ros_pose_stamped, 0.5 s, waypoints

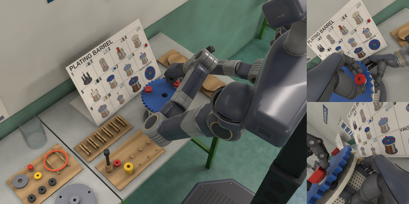R 456 -35 85, -39 91 -14, 92 39 0, 87, tips 15 -8 124, 21 94 126, 4 94 126, -13 94 122, -28 91 108. L 423 -56 182, 0 -1 -100, -100 -6 0, 27, tips 15 -25 124, 24 -67 126, 6 -68 125, -10 -41 66, -21 -39 59. Base. Camera -102 819 1331, 37 -50 -78, -79 -61 2
right_pose: {position: {x: 0.4563, y: -0.0349, z: 0.0850}, orientation: {x: -0.416, y: -0.630, z: -0.361, w: 0.547}}
right_gripper: {position: 0.0866}
right_thumb: {thumb_x: 0.0149, thumb_y: -0.0078, thumb_z: 0.1243}
right_index: {index_x: 0.0206, index_y: 0.0938, index_z: 0.1258}
right_middle: {middle_x: 0.0041, middle_y: 0.0939, middle_z: 0.1263}
right_ring: {ring_x: -0.0127, ring_y: 0.0937, ring_z: 0.1217}
right_little: {little_x: -0.0280, little_y: 0.0915, little_z: 0.1084}
left_pose: {position: {x: 0.4229, y: -0.0555, z: 0.1818}, orientation: {x: 0.729, y: -0.685, z: 0.005, w: 0.003}}
left_gripper: {position: 0.0267}
left_thumb: {thumb_x: 0.0151, thumb_y: -0.0253, thumb_z: 0.1245}
left_index: {index_x: 0.0239, index_y: -0.0666, index_z: 0.1257}
left_middle: {middle_x: 0.0061, middle_y: -0.0676, middle_z: 0.1253}
left_ring: {ring_x: -0.0098, ring_y: -0.0407, ring_z: 0.0663}
left_little: {little_x: -0.0210, little_y: -0.0395, little_z: 0.0594}
base: {forward: 0.0000, left: 0.0000, turn_left: 0.000}

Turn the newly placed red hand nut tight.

right_pose: {position: {x: 0.4563, y: -0.0345, z: 0.0850}, orientation: {x: -0.416, y: -0.631, z: -0.360, w: 0.546}}
right_gripper: {position: 0.0718}
right_thumb: {thumb_x: 0.0155, thumb_y: 0.0206, thumb_z: 0.1274}
right_index: {index_x: 0.0198, index_y: 0.0757, index_z: 0.1264}
right_middle: {middle_x: 0.0041, middle_y: 0.0865, middle_z: 0.1250}
right_ring: {ring_x: -0.0128, ring_y: 0.0894, ring_z: 0.1224}
right_little: {little_x: -0.0280, little_y: 0.0918, little_z: 0.1089}
left_pose: {position: {x: 0.4221, y: -0.0542, z: 0.1810}, orientation: {x: 0.537, y: -0.844, z: 0.000, w: 0.001}}
left_gripper: {position: 0.0064}
left_thumb: {thumb_x: 0.0171, thumb_y: -0.0502, thumb_z: 0.1167}
left_index: {index_x: 0.0220, index_y: -0.0538, index_z: 0.1219}
left_middle: {middle_x: 0.0061, middle_y: -0.0559, middle_z: 0.1209}
left_ring: {ring_x: -0.0098, ring_y: -0.0406, ring_z: 0.0633}
left_little: {little_x: -0.0210, little_y: -0.0395, little_z: 0.0574}
base: {forward: -0.0002, left: 0.0001, turn_left: 0.000}
